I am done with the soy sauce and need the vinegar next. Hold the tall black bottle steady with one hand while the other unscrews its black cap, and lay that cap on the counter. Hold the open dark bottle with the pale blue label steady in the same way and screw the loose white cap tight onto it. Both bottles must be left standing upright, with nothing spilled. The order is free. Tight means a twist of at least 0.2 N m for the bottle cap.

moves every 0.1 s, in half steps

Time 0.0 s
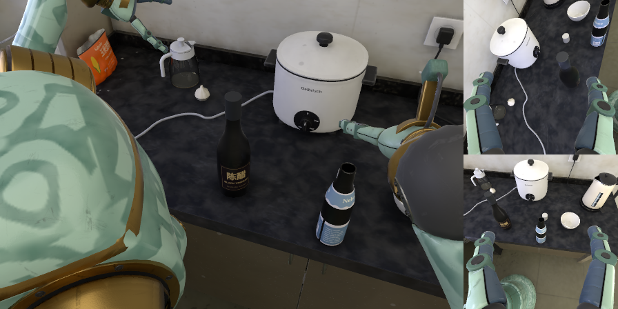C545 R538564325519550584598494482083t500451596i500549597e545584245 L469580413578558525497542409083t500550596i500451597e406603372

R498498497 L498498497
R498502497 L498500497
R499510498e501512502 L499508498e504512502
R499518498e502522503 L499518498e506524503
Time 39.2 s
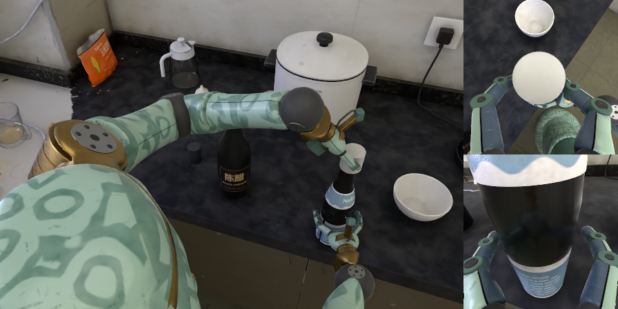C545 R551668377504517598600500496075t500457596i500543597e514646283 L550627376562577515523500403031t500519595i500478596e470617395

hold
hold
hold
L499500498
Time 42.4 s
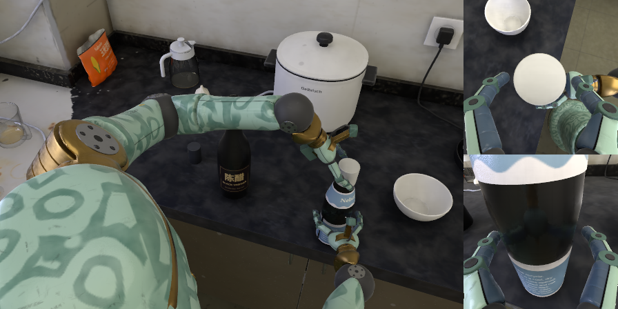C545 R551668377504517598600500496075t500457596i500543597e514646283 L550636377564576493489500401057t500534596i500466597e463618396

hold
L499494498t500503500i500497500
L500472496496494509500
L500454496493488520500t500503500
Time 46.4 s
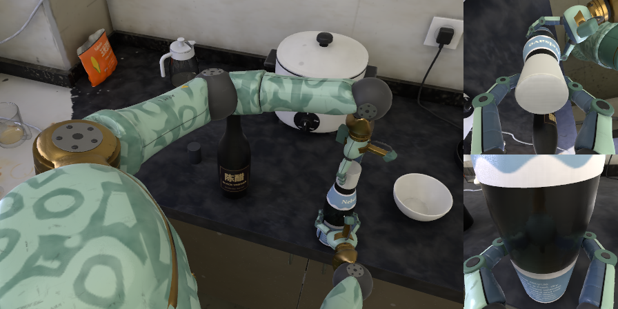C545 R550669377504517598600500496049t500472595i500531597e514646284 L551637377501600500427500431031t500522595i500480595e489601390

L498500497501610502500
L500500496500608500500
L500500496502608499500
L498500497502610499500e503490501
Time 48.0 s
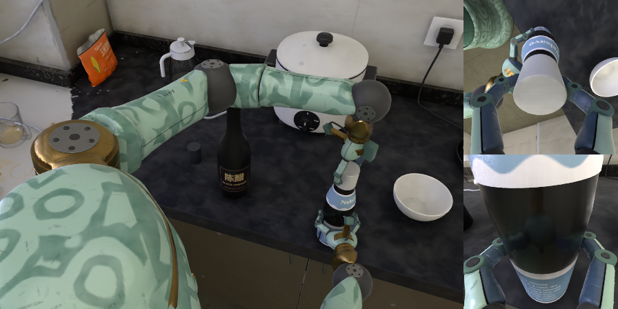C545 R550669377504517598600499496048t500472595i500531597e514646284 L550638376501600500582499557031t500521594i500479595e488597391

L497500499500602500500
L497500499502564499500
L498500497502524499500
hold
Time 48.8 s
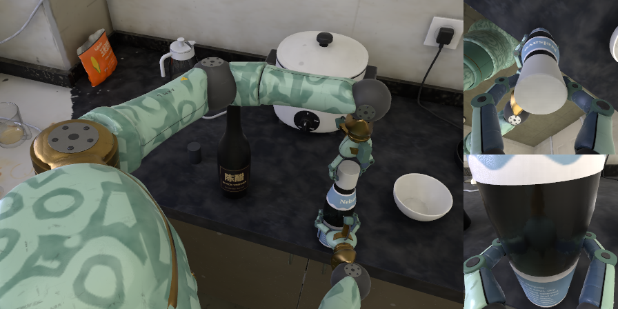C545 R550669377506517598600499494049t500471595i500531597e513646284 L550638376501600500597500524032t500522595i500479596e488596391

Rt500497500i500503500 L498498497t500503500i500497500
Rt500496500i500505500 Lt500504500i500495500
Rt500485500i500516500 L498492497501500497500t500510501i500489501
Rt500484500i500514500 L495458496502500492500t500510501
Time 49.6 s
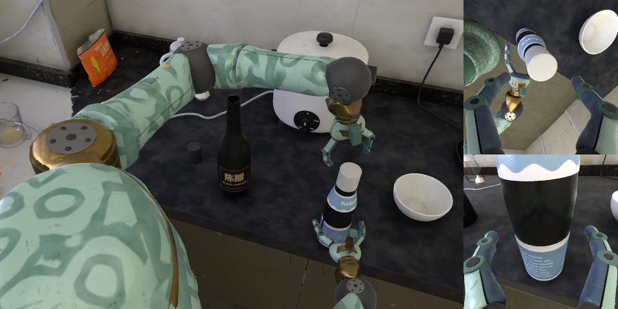C545 R550667370505518598600499495081t500454596i500546597e514649275 L548624376521597508595477522056t500534596i500467597e481592396

R491482420 L464470481515500457500e444492527
R496490449 L477484488508500474500
R499496482 L493492495
L499498498502500499500
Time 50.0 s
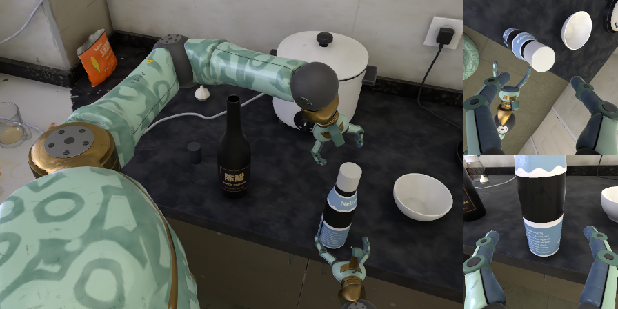C545 R549665359505518598600499495080t500454597i500545597e514651263 L543620374540590515588457520056t500534596i500467597e473590400

hold
hold
hold
hold
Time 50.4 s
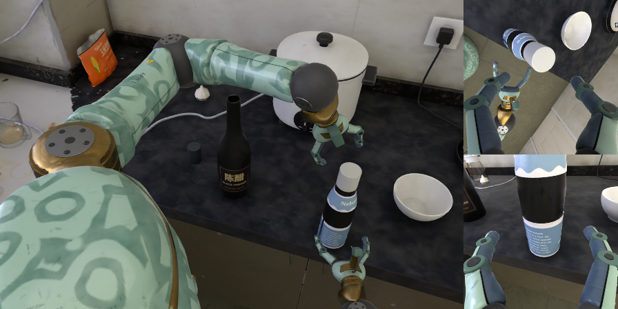C545 R549665359505517598600499495080t500454597i500545597e513651263 L543620374541590516588457520056t500534596i500467597e473590400

hold
hold
hold
hold
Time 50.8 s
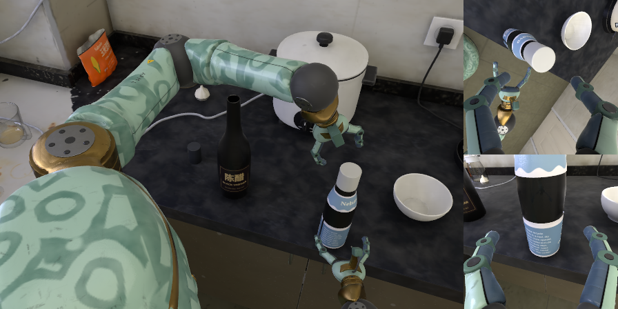C545 R549665359505517598600499495080t500454597i500545597e513651263 L543620374541590516588457520056t500534596i500467597e473590400

hold
hold
hold
hold
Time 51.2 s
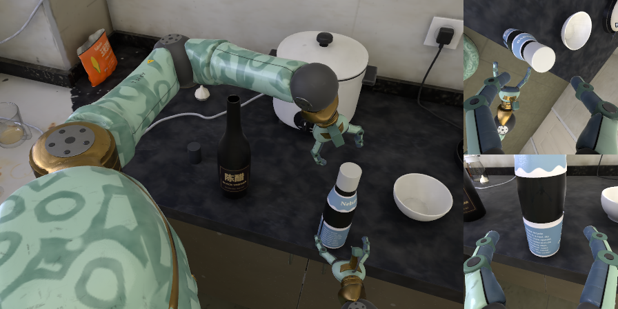C545 R549665359505517598600499495080t500454597i500545597e513651263 L543620374541590516588457520056t500534596i500467597e473590400

hold
hold
hold
hold
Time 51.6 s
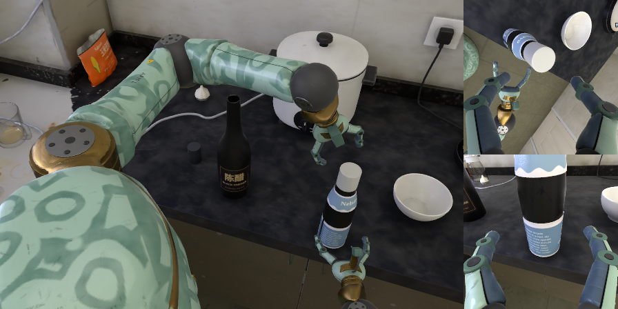C545 R549665359505517598600499495080t500454597i500545597e513651263 L543620374541590516588457520056t500534596i500467597e473590400

done
